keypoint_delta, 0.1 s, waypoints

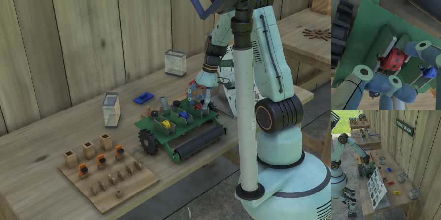R 113 942 1478, -23 96 -18, -75 -29 -60, 50, tips 0 28 103, 31 17 146, -31 18 147. Base. Camera 1054, -2 55 84, 100 4 0

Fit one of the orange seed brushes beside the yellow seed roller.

R381459417533498487492512555t500500500i500501501m500500500 B500500500
